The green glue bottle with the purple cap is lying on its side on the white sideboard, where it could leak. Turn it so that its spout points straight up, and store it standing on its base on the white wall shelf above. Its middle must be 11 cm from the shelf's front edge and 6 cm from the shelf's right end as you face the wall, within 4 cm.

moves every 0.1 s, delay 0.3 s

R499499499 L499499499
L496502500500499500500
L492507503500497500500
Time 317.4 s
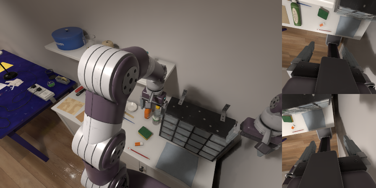C545 R595627305500600500588500452094e565536252 L513633351500600499587500450094e485538301

L484516507501496500500
L476525512501496500500
L469532516501496501500
L466536519502496501500
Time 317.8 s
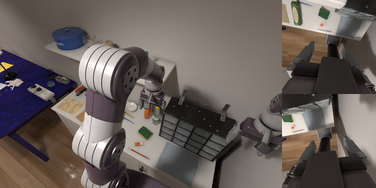C545 R595627305500600500588500452094e565536252 L511635352500600499588500453094e484538302

L464538520503497502500
L464539520503498502500
L465539520503499502500
L466539520503499502500
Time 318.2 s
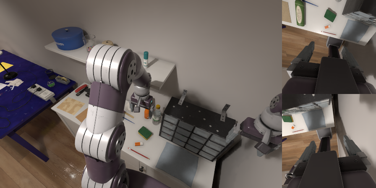C545 R595627305500600500588500452094e566536252 L499650359499600501591501458094e483542311

L466539521502500502500
L467539522502500503500
L468540523502501503500
L469540524503502503500
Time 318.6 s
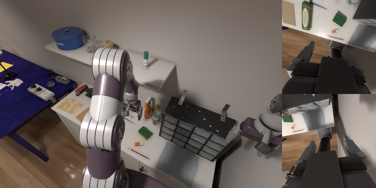C545 R595627305500600500588500452094e565536252 L484667369497600503592504460094e480551326

L470541523502502503500
L471541523502503503500
L472541525502504503500
L473541526502504503500
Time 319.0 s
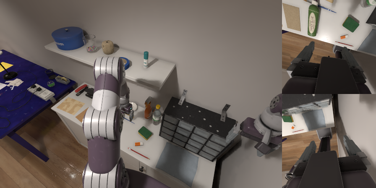C545 R595627305500600500588500452094e566536252 L471684379494600505591507458094e474565339

L474542526502505503500
L476541527501505503500
L478540526501504503500
L481538524
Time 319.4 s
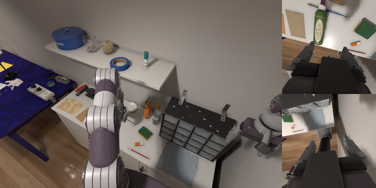C545 R595627305500600500588500452094e566536252 L460703390491599506588511453094e467583350

L485530520502500501500
L490520514502499501500
L495510507
hold
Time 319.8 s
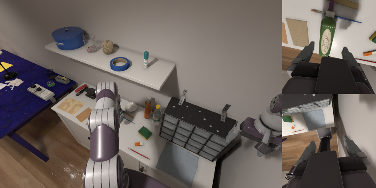C545 R595627305500600500588500452094e566536251 L451720400489599506585512450094e462604355

hold
hold
hold
L500499500
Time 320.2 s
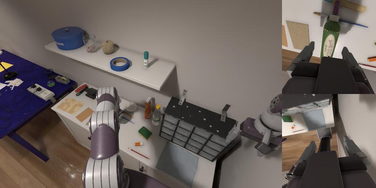C545 R595627305500600500588500452094e566536251 L449724404488599507586514450094e461613356

L500500500
L500504500
L500510500
L499518501
L498523503
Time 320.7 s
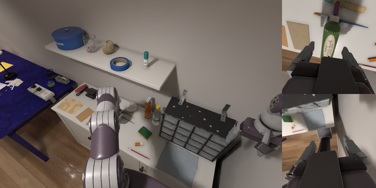C545 R595627305500600500588500452094e566536252 L449724404488599507586514450094e461613356

L498524502
L498522501
L499516500
L499510499
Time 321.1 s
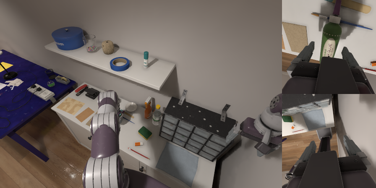C545 R595627305500600500588500452094e566536252 L448732405488599507586514450094e461622356

L500504499
L500500499
hold
L500499499500499500460
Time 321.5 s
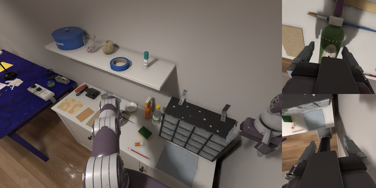C545 R595627305500600500588500452094e566536251 L448739406488599507586514450094e461631354

L500499499500499500460
L501499499500500500460
L501498498500500500490
L501498498500500500490
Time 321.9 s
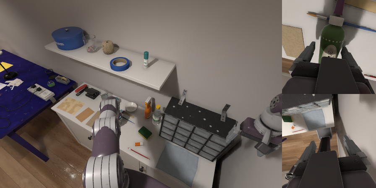C545 R595627305500600500588500452094e566536252 L448740406488599507586514451073e461632354

L500498498500500500490
hold
L500498499
hold
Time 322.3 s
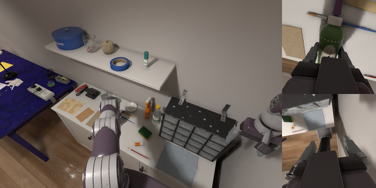C545 R595627305500600500588500452094e566536251 L448740406488599507586514451065e461632354

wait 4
L501497498
hold
hold
L500496498
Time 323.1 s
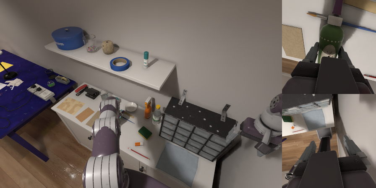C545 R595627305500600500588500452094e566536251 L448740406488599507586514451065e461632354

hold
L500497499
L501494499
L501487498
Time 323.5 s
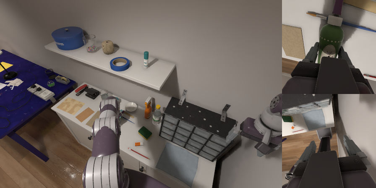C545 R595627305500600500588500452094e566536251 L448740405488599507586513451065e461631354

L501476496501500499500
L502463492501500496500
L503453488504499494500
L503447484508498494500
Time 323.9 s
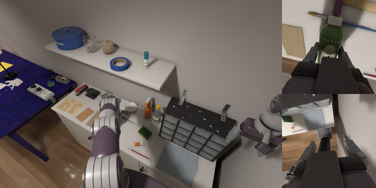C545 R595627305500600500588500452094e566536251 L448738405488599507586514451065e461629355

L503451483510497497500
L503461485509496499500
L503470488507496500500
L502473490507496501500
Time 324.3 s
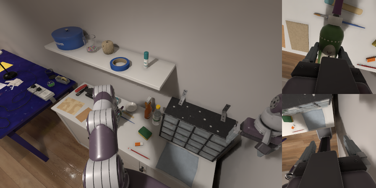C546 R595627304500600500588500452094e566536251 L449720401495599515588512453065e458605354

Re501500501 L502473490508496501500e505479477
Re501500501 L502472488509496500500e507486463
Re500500501 L503471486509496501500e509490455
Re500500501 L504470485509496501500e510493453
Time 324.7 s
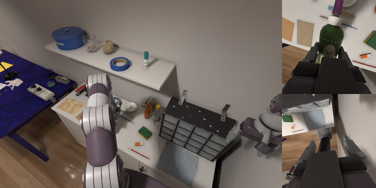C545 R595627305500600500588500452094e566536252 L450707397494596528590517460065e458589350

L505466483511496500500
L506458481515495499500
Re500500500 L508454480517496497500e508473453
Re500500499 L510452481517498494500e502459476
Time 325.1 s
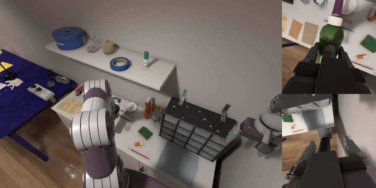C545 R595627305500600500588500452094e566536252 L451695392492591540592522468065e462584332

Re500500499 L510451484516500493500e498456485
Re500500499 L513451487516503492500e498461485
Re500500499 L515450488517504492500e498465485
Re500500499 L516450489516505491500e498469486
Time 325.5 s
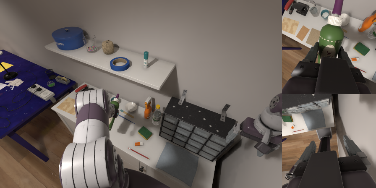C545 R595627305500600500588500452094e566536253 L453676385493579561595524480065e465573312

Re500500499 L517450491516506491500e498472488
Re500501500 L518449493516507491500e498474490
Re499501500 L519449495516508491500e498476492
Re500501500 L520450496515510491500e498479493
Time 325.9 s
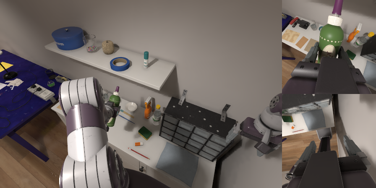C545 R595627305500600500588500452094e566536252 L459656379505563578597517480065e465557304

Re500501500 L521450497515511491500e498481495
L521451498515511491500e500484494
Re500499501 L522451499514511492500e501488492
L522451498514512492500e503491488
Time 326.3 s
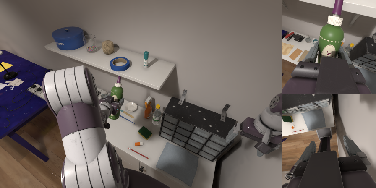C545 R595627305500600500588500452094e566537252 L468635377522543588596509472065e464547299

L522451497513513492500e504494487
L522450497513513492500
L522448497511514492500
Re500501500 L524447496509515493500e506489488
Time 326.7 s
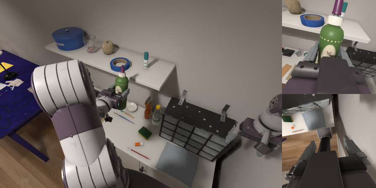C545 R595628305500600500588500452094e566537252 L477615376540521589591504458065e465542295

L523448496505514495500
L521451496502512497500
L517460496501508498500
L512472497502505499500
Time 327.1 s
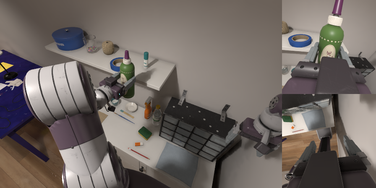C545 R595628305500600500588500452094e566537252 L487595375559503581581501441065e468538289

L506483498
hold
hold
L499498499500500500500
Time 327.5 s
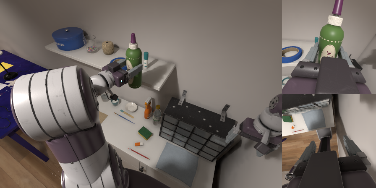C545 R595628305500600500588500452094e566537252 L494579374569501573573500431065e471535281

hold
hold
hold
hold
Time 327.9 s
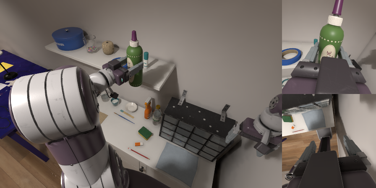C545 R595628305500600500588500452094e566537252 L495577374569500572572500431065e471535280

hold
L500500499
hold
hold
L500498499
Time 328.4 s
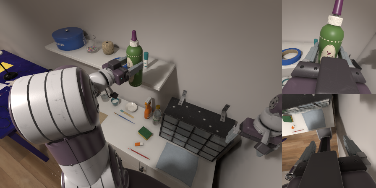C545 R595628305500600500588500452094e566537252 L494577374569500572572500431065e471535280

L504498503
L510498509
Re500501500 L519499518e497496518
L527499526501500499500
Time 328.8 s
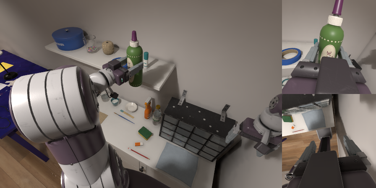C545 R595628305500600500588500452094e566537252 L495578375569500572572500431065e471535281

L533500533
L536501536500501500500
L536501535500501500500
L534502533
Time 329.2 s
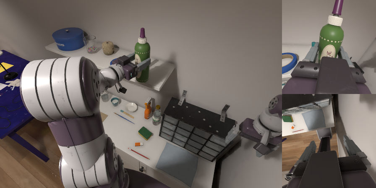C545 R595628305500600500588500452094e566538252 L504578384569499572572500431065e471535288

L529505528
L523509521
L514512512
L506513504
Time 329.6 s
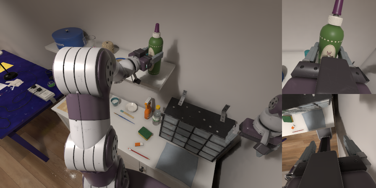C545 R595628305500600500588500452094e565538252 L519580400570500571571500430065e473538301

L501511499
L500508498
L500504498
hold
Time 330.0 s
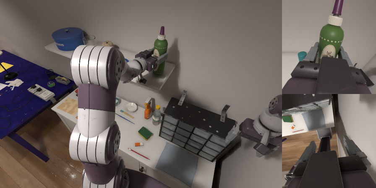C545 R594628305500600500588500452094e565538251 L525586405570500572572500430065e476541310

hold
L500503499499500500516
hold
hold
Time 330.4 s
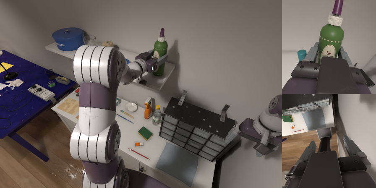C545 R595628305500600500588500452094e566538252 L525587405570499572572500430065e476542312

R500499498
L499499497
L495498494
L491496489
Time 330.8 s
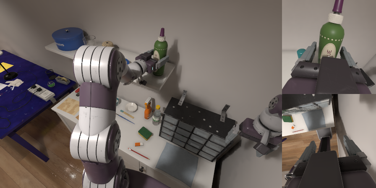C545 R595628305500600500588500452094e565538252 L525588405570500572572500430081e476542312

L484494482
L477492475
L471491468
L468490465
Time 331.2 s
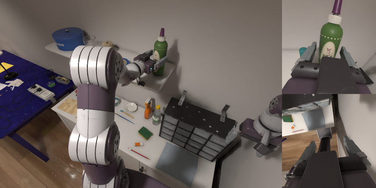C545 R595628305500600500588500452094e565538252 L522587402570500572572500430081e475542310

L470491467
L474492472
L481494480
L488496487
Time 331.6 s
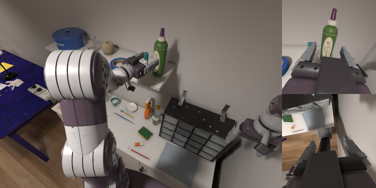C545 R595628305500600500588500452094e566538252 L509583389570499572572500430081e471538298

L495498494
hold
L500499499
hold
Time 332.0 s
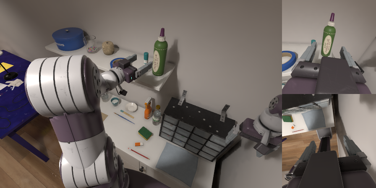C545 R595628305500600500588500452094e566538252 L502581382570499572572500430081e470536290

hold
hold
hold
hold
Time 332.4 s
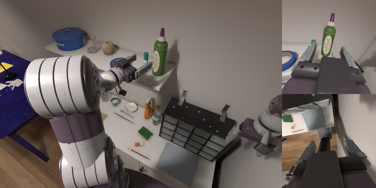C545 R595628305500600500588500452094e566538252 L502581382570499572572500430081e470536290

hold
hold
hold
hold
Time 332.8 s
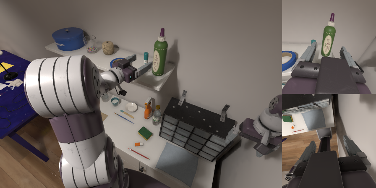C545 R595628305500600500588500452094e566538252 L502581382570499572572500430081e470536290

done
